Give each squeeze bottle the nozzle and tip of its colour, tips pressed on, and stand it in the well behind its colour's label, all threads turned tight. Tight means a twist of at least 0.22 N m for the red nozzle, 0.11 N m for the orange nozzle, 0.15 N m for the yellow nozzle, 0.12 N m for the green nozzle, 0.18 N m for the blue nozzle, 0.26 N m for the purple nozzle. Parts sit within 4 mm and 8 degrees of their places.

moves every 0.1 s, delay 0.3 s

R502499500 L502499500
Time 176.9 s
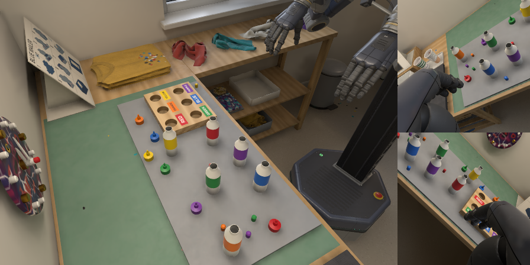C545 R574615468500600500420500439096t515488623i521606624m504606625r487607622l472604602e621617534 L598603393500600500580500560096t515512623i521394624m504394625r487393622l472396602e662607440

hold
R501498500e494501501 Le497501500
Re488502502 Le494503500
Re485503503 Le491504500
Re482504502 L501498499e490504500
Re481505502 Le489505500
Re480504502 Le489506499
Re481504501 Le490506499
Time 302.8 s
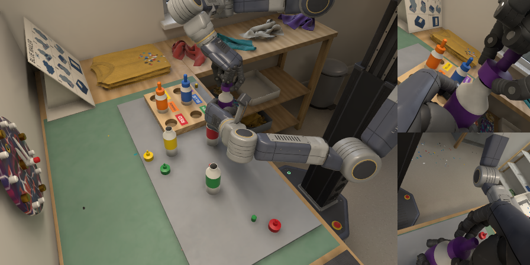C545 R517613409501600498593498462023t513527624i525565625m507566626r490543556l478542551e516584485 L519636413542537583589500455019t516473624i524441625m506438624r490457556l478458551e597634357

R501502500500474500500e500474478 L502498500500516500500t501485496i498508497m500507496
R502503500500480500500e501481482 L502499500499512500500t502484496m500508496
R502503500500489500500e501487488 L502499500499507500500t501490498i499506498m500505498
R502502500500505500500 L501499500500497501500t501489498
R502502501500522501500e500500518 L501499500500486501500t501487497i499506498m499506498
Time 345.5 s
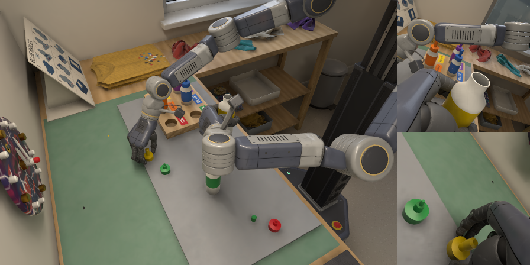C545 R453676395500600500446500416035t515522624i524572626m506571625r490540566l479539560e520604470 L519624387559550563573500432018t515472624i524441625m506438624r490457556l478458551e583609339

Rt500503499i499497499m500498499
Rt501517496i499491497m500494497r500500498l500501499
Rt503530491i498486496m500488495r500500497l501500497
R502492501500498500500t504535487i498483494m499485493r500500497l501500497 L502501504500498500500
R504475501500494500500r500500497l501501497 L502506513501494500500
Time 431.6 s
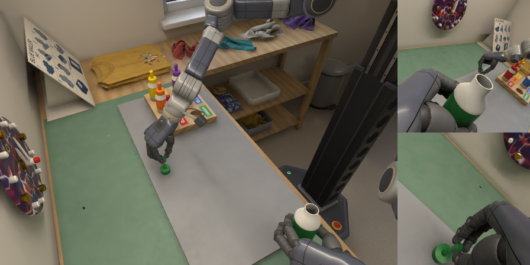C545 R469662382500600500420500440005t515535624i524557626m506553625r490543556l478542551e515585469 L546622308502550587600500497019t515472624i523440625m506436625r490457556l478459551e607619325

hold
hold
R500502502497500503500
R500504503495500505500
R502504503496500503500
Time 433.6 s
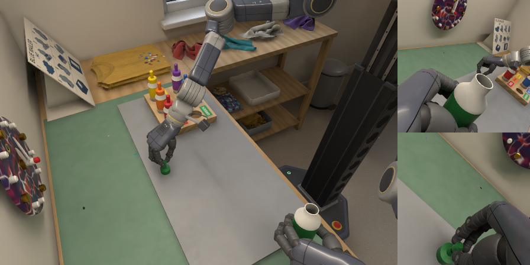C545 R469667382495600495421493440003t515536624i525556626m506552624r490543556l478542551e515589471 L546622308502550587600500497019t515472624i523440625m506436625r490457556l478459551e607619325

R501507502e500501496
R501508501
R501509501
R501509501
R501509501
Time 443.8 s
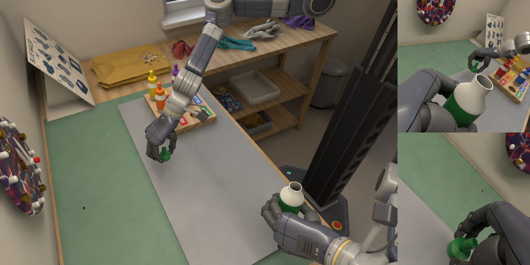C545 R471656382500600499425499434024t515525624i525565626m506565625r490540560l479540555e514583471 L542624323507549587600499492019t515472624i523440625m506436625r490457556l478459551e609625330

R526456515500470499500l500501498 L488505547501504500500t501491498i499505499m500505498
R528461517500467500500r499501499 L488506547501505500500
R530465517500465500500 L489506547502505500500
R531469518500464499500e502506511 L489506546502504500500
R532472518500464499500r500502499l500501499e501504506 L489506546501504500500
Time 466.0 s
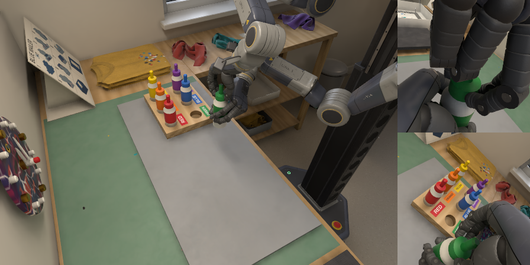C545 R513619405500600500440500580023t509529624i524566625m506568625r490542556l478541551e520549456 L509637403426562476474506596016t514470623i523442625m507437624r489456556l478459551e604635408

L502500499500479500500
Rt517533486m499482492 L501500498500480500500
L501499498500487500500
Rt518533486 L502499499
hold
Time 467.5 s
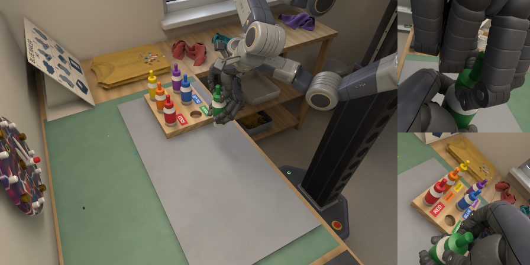C545 R513619405500600500441500580021t529530623i522569625m505562623r490543556l478542551e520549456 L509637402437563454445506584023t515475623i524439625m507435625r489456556l478459551e594624415

Rt491520494i499483496m501495498 Lm499493500r500501504
Rt493521493 Lt500501500m500502501r500500502l500500503
Ri499484496m501493497 Li500501500m500505501r500500502l500500502
R500498499500498500500i499485495m500491496 L504499501
R496494496500488500500 L516499509r500501502e511504507
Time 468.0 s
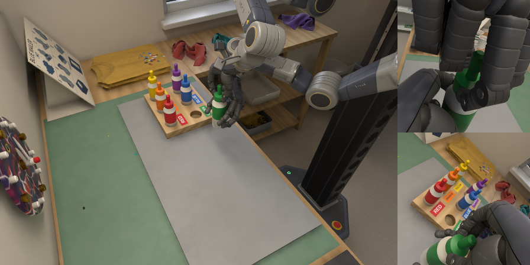C545 R513619405500600500441500581024t521528624i523569626m505565625r490543556l478542551e520549456 L509637402437563454445506583060t515489624i524416626m506412624r490459563l479461557e594624415

R491490493500476500500e503488511 L527497516500501501500l501500501
R487486499500469500500e499492524 L527485510500509501500
R485486509500467501500e494503539 L520475496500518502500
R486497522500473501500t501525491e492515549 L513480484501526502500
R487509533500480500500t501528490i497484496m500489496e494522554 L507489476501530502500
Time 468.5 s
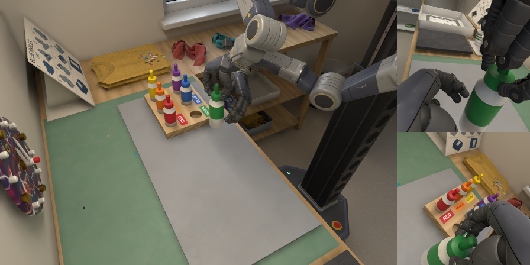C545 R510616403500600500423500563024t517528624i524567625m506566625r490543556l478542551e521546458 L517636407435562456447505585058t515489624i524417626m506416625r490460566l479461559e599626417

R487516540500483500500t502532487i497482494m500486494e499527560 L505493471500533503500
R486519545500481501500e507532569 L506494468501537504500
R487520546500481501500t502532487 L506494468502538504500
R490517540500484501500 L506493473502533503500
R491515534501486501500 L505495477501528502500
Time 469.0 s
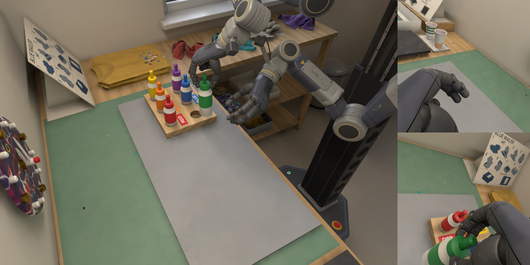C545 R501619419500600500403500523024t516528624i524568625m506566625r490543556l478542551e518554486 L521629397420560498500503600058t515489624i524417626m506416625r490460566l479461559e617643400

R491515530501488501500e524507538 L503496478501526502500
R494515522500491500500e520506529 L502497478502526502500
R497514514500494500500 L502497479503525502500
R498514509500496500500 L502497480502525501500
R499511506 L501498479502528501500
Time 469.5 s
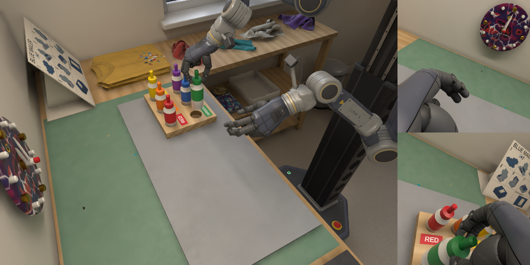C545 R495628439498600501400498494024t516528624i524567625m506566625r490543556l478542551e530563516 L523626385431556545556501583058t515489624i524417626m506416625r490460566l479461559e633649382

R500505503t501532487 L500497476503534501500
R501501500500500501500 L501495475503536502500
L501494478503532502500
L502496483502524501500
L503497492500513500500
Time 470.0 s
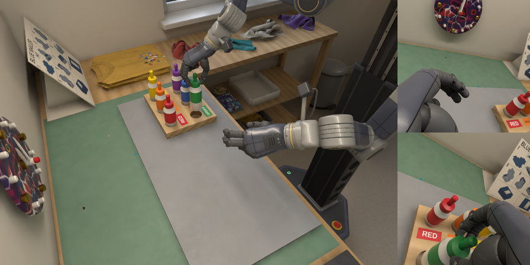C545 R494634443499600500401499489024t515528624i524567625m506566625r490543556l478542551e534567523 L524625374465552578591499542058t515489624i524417626m506416625r490460566l479461559e619647382

hold
R502498501 L502500501500500500500
hold
hold
hold
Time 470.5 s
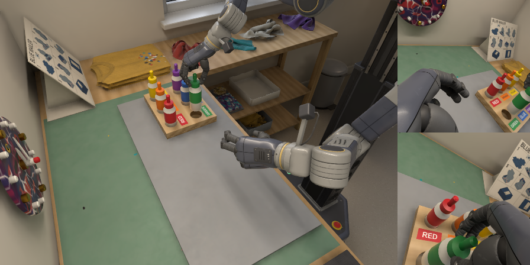C545 R494634443498600500401498489024t515528624i524567625m506566625r490543556l478542551e534567523 L526624368489550586599499513058t515489624i524417626m506416625r490460566l479461559e601640375

hold
hold
R502506500499500500500
R501513501498500500500
R501515501e500510501
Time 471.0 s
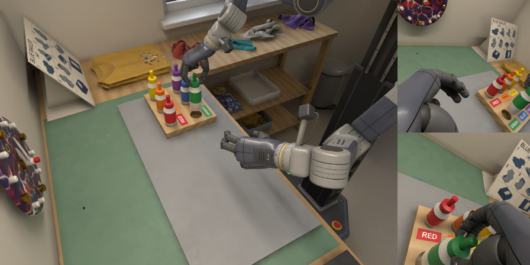C545 R494634443498600500401498489024t515528624i524567625m506566625r490543556l478542551e534567523 L525624368489550586599499513058t515489624i524417626m506416625r490460566l479461559e601641375

R501514500e498507499
R501511500
R502508499
R502507500
R501508500
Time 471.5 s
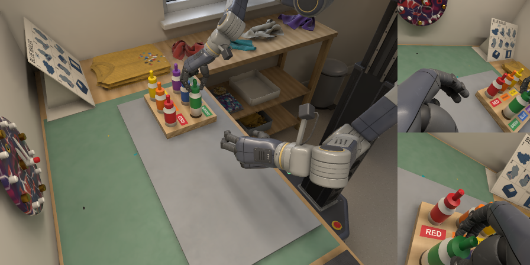C545 R494641443498600499401498489024t515528624i524567625m506566625r490543556l478542551e535571523 L525624368489550586599499513058t515489624i524417626m506416625r490460566l479461559e601641375

R501511500
R501512499
R502507499
hold
hold
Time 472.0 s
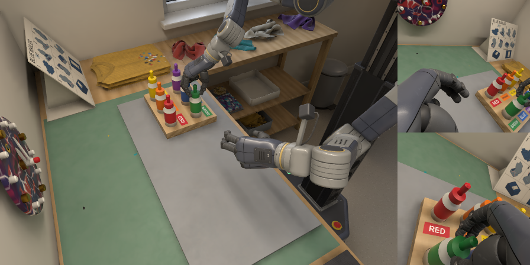C545 R494646443498600499401498489024t515528624i524567625m506566625r490543556l478542551e534575523 L526624368489550586599499513058t515489624i524417626m506416625r490460566l479461559e601641375

R501500500
Rt502525491i498486496m500489496
Rt500509498i499495499m500496499
Rt500499500i500501500m500501500
Rt500498500i500502500m500502500
Rt500497500i500503500m500503500
Rt500497500i500504500m500504500
Rt500495500i500505500m500506500r500498504l501498504
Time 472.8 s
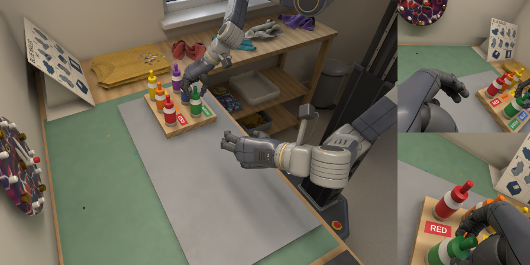C545 R494647443498600499401498489027t514526624i524569625m506567625r490543556l478542551e534577523 L526624368489550586599499513058t515489624i524417626m506416625r490460566l479461559e601641375

Ri500502500m500503500r500499503l500499503
Rt501498500r500498507l501498506
Rl500499503
R501496500r500500504l500500503
R501482500r500500502l500500502e500486500 Le500500500
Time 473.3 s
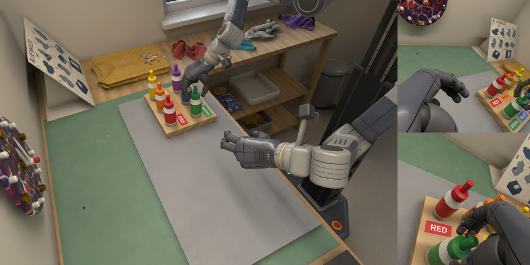C545 R494648443498600499401498489038t514521624i524574625m506573625r490541559l478541554e534577523 L525624368489550586599499513058t515489624i524417626m506416625r490460566l479461559e601641375

R503466501r500500502e503476503
R514457506e511470509
R525454511r500500501l501500501e519468514
R534456516501500499500
R539461518501500498500e530482521
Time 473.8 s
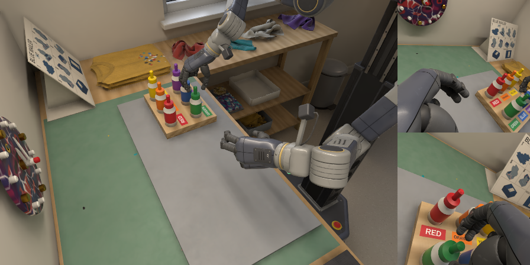C545 R495638444498600498401498489037t515521624i524573625m506573625r490540565l478539558e535571524 L525624368489550586599499513058t515489624i524417626m506416625r490460566l479461559e601641375

R534469516e527498520
R525478513501500499500e520501514
R513488507
hold
hold
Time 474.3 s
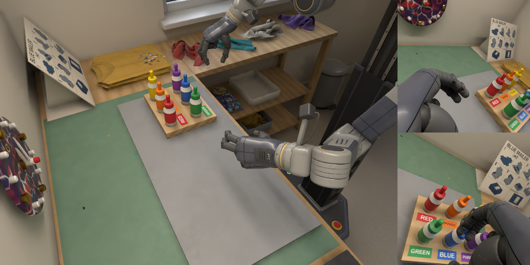C545 R512617453499600499401499489037t515521624i524573625m506573625r490541566l479539559e549560533 L526624368489550586599499513058t515489624i524417626m506416625r490460566l479461559e601641375

hold
hold
hold
hold
hold
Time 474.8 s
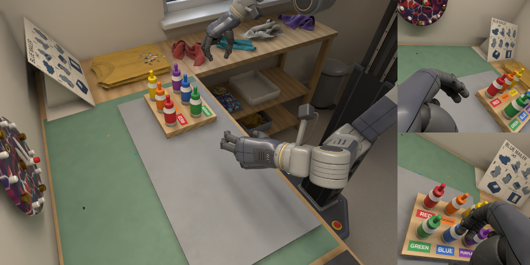C545 R513615454500600500401500489037t515521624i524573625m506573625r490541566l479539559e552559535 L525624368489550586599499513058t515489624i524417626m506416625r490460566l479461559e601640375

hold
R502499499
hold
hold
hold
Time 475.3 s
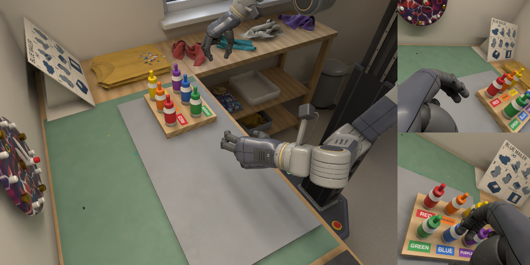C545 R514615454500600500401500489037t515521624i524573625m506573625r490541566l479539559e552559535 L525624368489550586599499513058t515489624i524417626m506416625r490460566l479461559e601640375

hold
hold
hold
hold
hold
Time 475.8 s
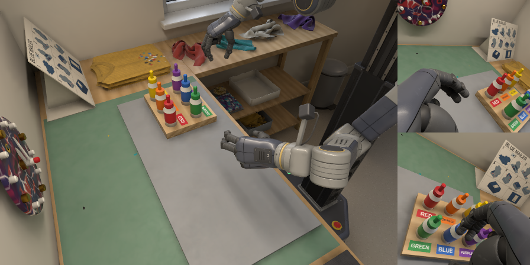C545 R514615454500600500401500489037t515521624i524573625m506573625r490541566l479539559e552559535 L525624368489550586599499513058t515489624i524417626m506416625r490460566l479461559e601640375

done
